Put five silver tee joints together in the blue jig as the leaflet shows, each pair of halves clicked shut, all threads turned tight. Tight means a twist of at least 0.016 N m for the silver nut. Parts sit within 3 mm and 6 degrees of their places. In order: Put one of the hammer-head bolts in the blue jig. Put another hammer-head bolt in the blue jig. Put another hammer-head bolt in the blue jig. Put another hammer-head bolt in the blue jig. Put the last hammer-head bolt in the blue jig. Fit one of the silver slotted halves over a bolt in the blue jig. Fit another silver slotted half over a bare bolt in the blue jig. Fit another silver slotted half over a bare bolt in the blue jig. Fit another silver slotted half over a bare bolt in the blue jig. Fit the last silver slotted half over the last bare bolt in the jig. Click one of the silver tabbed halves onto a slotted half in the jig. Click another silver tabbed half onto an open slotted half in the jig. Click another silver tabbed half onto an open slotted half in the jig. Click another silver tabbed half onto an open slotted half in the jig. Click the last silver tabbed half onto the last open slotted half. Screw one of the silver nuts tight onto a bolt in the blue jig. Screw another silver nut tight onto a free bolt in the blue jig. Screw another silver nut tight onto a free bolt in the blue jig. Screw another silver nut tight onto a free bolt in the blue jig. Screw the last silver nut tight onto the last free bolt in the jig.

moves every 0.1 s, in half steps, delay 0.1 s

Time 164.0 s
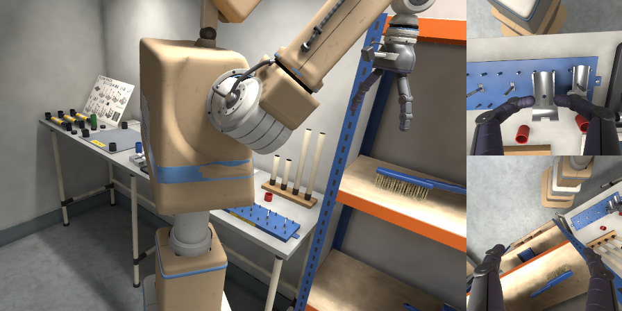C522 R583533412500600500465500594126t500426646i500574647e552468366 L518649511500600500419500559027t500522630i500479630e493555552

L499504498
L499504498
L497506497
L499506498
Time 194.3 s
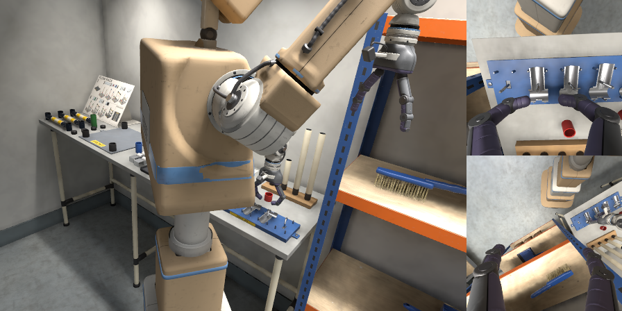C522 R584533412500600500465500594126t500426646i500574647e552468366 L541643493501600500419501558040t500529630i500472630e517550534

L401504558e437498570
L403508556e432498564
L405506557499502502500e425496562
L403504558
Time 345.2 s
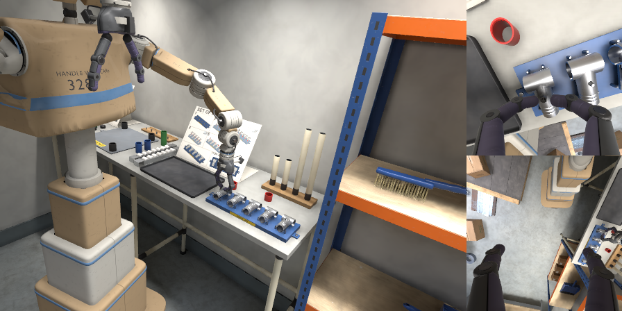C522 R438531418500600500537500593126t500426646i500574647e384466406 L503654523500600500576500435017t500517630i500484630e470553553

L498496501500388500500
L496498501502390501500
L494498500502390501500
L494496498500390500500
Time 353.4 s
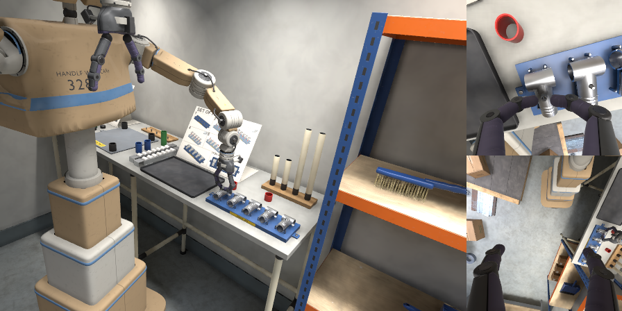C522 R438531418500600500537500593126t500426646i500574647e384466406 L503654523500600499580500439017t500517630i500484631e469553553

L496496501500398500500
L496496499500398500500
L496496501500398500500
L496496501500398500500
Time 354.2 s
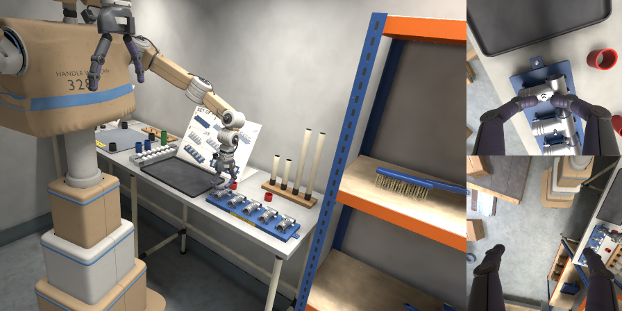C522 R438531418500600500537500593126t500426646i500574647e384466406 L503654523501600500563500578017t500517630i500483631e467560554

L496498501500396500500
L496500501500396500500
L496500499500404500500
L494498498500442500500
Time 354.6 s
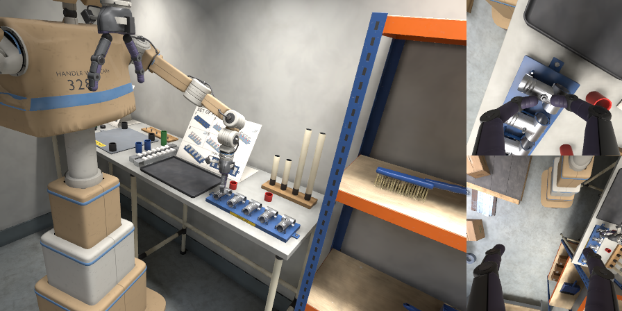C522 R438531418500600500537500593126t500426646i500574647e384466406 L504655523500600500491500600017t500517630i500483631e465562553

L494496500500478500500
L496496501
hold
hold
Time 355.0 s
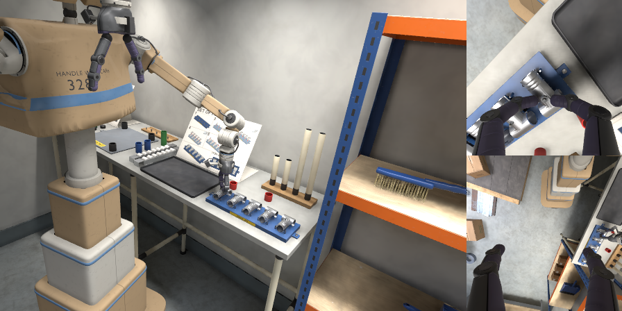C522 R438531418500600500537500593126t500426646i500574647e384466406 L503655523500600500473500596017t500517630i500484631e465562553

Lt500495501i500505500
hold
Lt500495500i500505500
Lt500496500i500505500
Lt500499500i500505500
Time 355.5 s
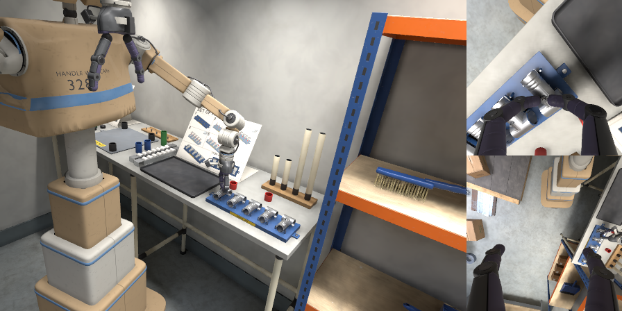C522 R438531418500600500537500593126t500426646i500574647e384466406 L503655523500600500474500596007t500512630i500488631e465562553

Lt500500499i500504498
L496498501500502500500t500499498i500505497
L496498501500512500500t500496498i500506497
L496496501500524500500i500505498
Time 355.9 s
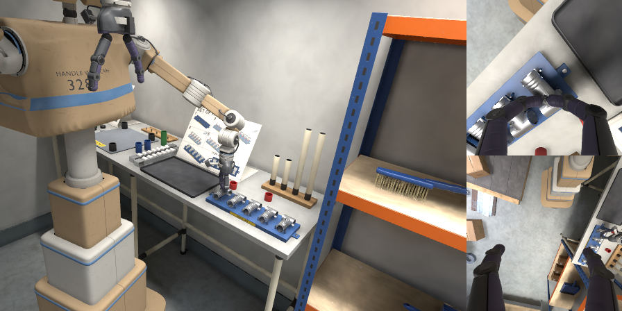C522 R438531418500600500537500593126t500426646i500574647e384466406 L503655523500600500475500597006t500512630i500490630e465562553

L496496501500538500500
L496496501500550500500
L496496501500556500500
L496498501500558500500
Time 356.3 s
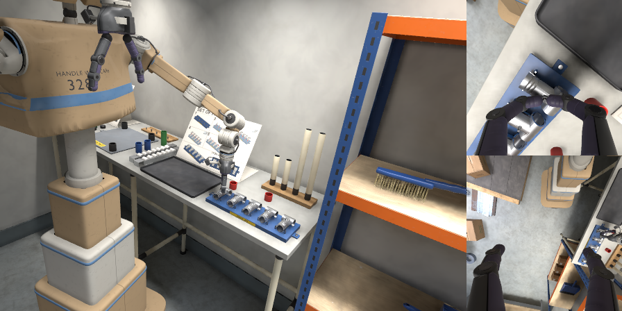C522 R438531418500600500537500593126t500426646i500574647e384466406 L503655523500600500506500600005t500512630i500490631e466561553

L496498501500558500500
L496496501500558500500
L496498501498558499500t500496498i500507497
L496498501499556498500
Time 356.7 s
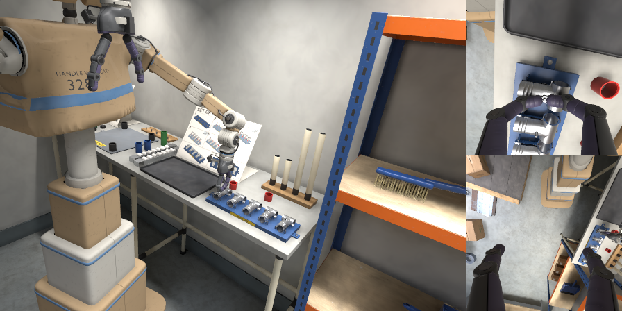C522 R438531418500600500537500593126t500426646i500574647e384466406 L503655523500600500548500588005t500512630i500490631e466560553

L496498501501558498500t500495497i500508495
L496498501500558500500
L496498501500558500500t500494497i500510494
L496498501500556500500t500494496i500511493
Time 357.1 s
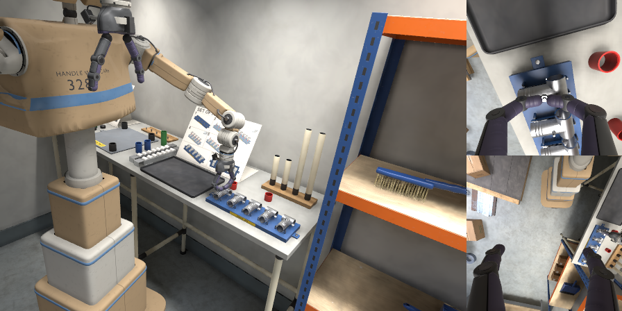C522 R438531418500600500537500593126t500426646i500574647e384466406 L503655523500600500580500560006t500512630i500489631e467559553

L495498503500558500500
L495496503500556500500t500493496i500512493
L495496503500556500500
L497498503500556500500
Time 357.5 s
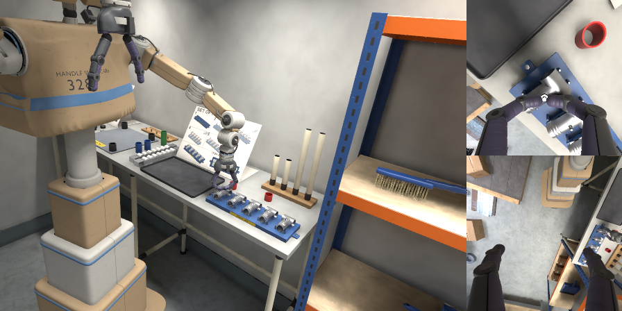C522 R438531418500600500537500593126t500426646i500574647e384466406 L503655523500600500598500520005t500511629i500490630e468557552

L497498503500556500500
L497498503501556498500
L498496501500486500500
hold
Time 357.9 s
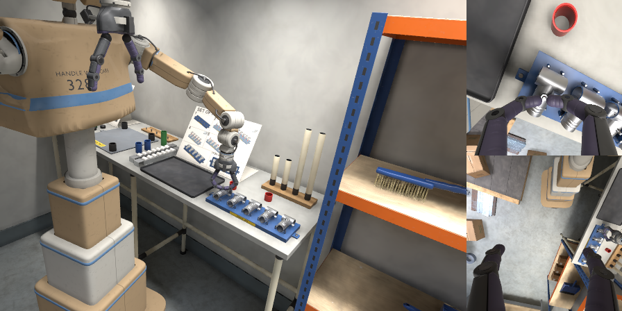C522 R438531418500600500537500593126t500426646i500574647e384466406 L503655523500600500599500484006t500511630i500489631e468556552

L496498501
hold
hold
L495498503500526500500
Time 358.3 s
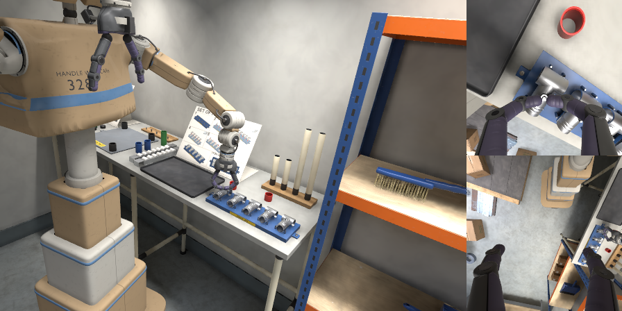C522 R438531418500600500537500593126t500426646i500574647e384466406 L504654523500600500600500500005t500511630i500489631e468556552

L495500503500550500500
L495500503500538500500
hold
hold
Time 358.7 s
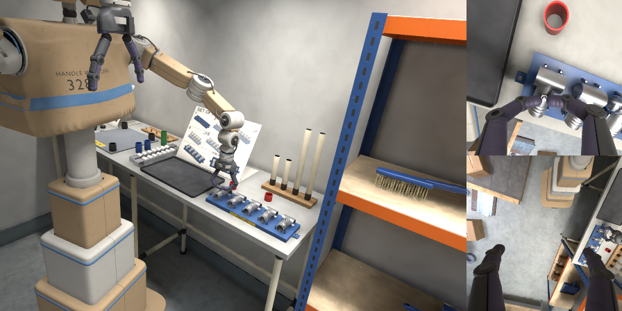C522 R438531418500600500537500593126t500426646i500574647e384466406 L503655523499600500597501476006t500511630i500489631e468556552

L498496501
hold
hold
hold
L496496501t500494497i500513492
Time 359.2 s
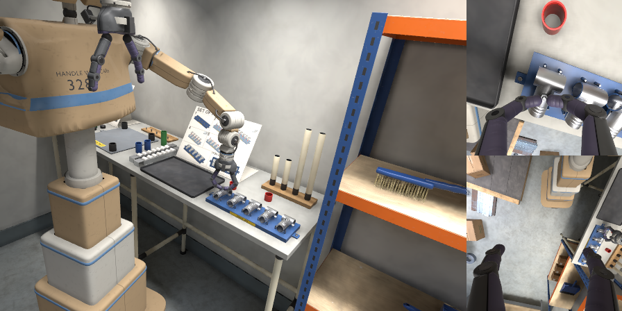C522 R438531418500600500537500593126t500426646i500574647e384466406 L503655523499600500597501476006t500511630i500489631e468556552

hold
hold
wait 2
Lt500497499i500506497
L495498503t500501500i500499500
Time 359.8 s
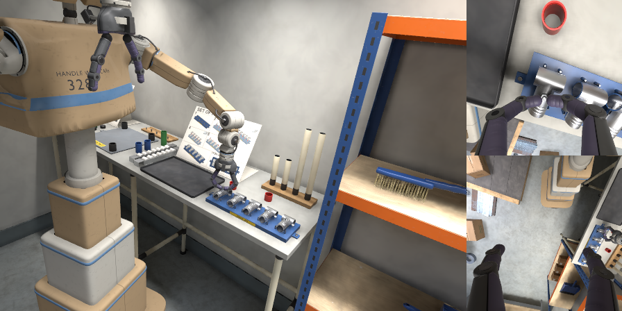C522 R438531418500600500537500593126t500426646i500574647e384466406 L503654523500600500597500476006t500511630i500489631e468556552

Lt500503500i500498500
Lt500505500i500495500
Lt500507501i500493500
Lt500504500
